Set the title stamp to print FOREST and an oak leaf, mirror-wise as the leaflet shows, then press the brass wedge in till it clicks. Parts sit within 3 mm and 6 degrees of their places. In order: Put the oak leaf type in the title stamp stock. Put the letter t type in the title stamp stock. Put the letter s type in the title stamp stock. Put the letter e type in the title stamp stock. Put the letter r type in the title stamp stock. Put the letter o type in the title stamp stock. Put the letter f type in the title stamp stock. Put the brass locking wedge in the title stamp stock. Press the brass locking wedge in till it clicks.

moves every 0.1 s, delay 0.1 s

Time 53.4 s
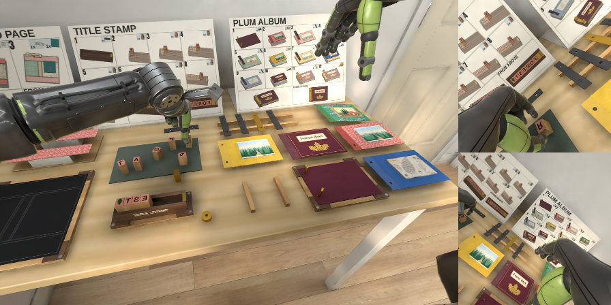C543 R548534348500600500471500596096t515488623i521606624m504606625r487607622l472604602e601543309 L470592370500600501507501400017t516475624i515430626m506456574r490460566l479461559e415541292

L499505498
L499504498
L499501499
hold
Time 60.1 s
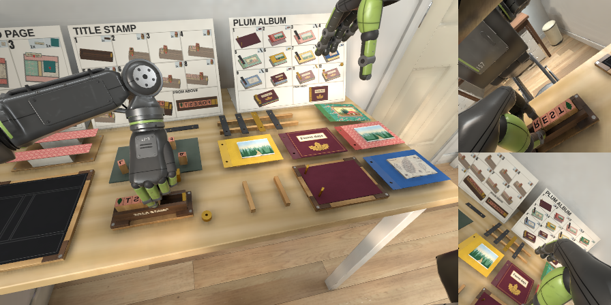C543 R548533349500600500471500596096t515488623i521606624m504606625r487607622l472604602e601543309 L461589315500600499480501598007t516469624i516440625m507455562r490458556l478458551e408543289

hold
hold
Lt502488497i502511497
Lt500497499i500503499
Lt500502500i500499500
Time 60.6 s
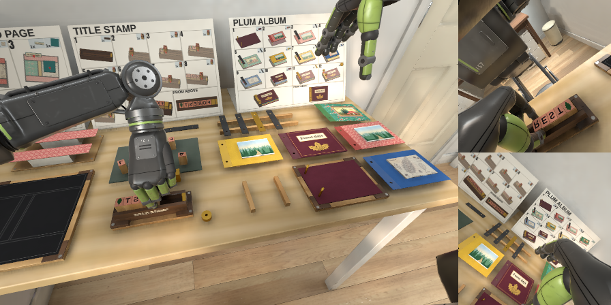C543 R548533349500600500471500596096t515488623i521606624m504606625r487607622l472604602e601543309 L461590315500600499480501598007t515469624i515440626m507455562r490458556l478458551e408543289

Lt500504500i500497500
Lt500506500i499492500m500500501r500500501l500500501
Lt500506500i499492499m500501505r500500503l500501503
Lt500502500i500495500m500501504r500501504l501503504
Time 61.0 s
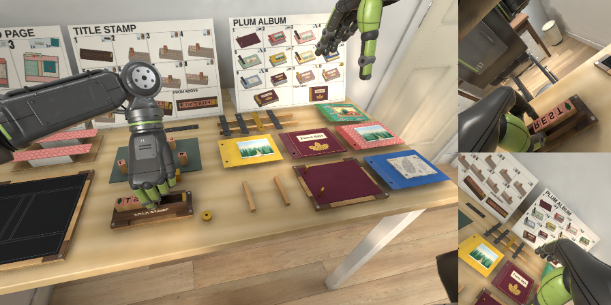C543 R548533349500600500471500596096t515488623i521606624m504606625r487607622l472604602e601543309 L461590315500600499480501598013t515474624i515436626m507455563r490458556l478458551e408543289

Lm500500505r500502507l500501504
L500498499m500500503r500500504
L499495499t500499500m499501507r499500504l500500502
L499491499m499502504
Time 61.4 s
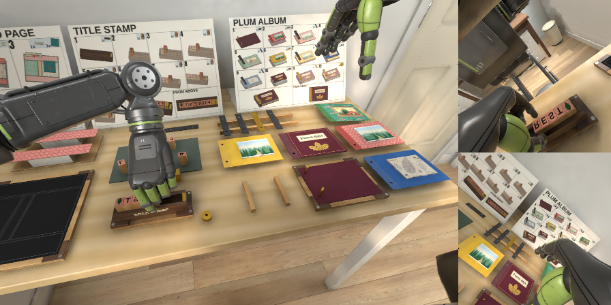C543 R548533349500600500471500596096t515488623i521606624m504606625r487607622l472604602e601543309 L461589315500600498480501598018t515476624i515431626m507456568r490459563l478460555e408543289

L499487499m500501504r500501503l501500502
L500485500500499500500
L499487502500495500500m500499502l500500502
L498490505500489500500e498493498
